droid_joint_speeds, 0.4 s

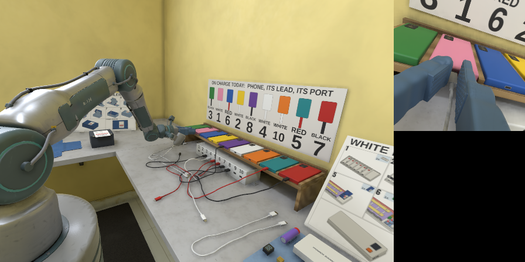R joints -68 64 79 -122 61 -32, 508 677 114, 94 33 -10, 33 -94 2, 10. Torso joints 143. Base. Camera 303 -360 426, 21 94 -28, 98 -20 4

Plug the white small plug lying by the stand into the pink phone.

[0.01, 0.02, -0.03, -0.02, -0.01, -0.01, 0.94, 0.000, 0.000, 0.000, 0.000]
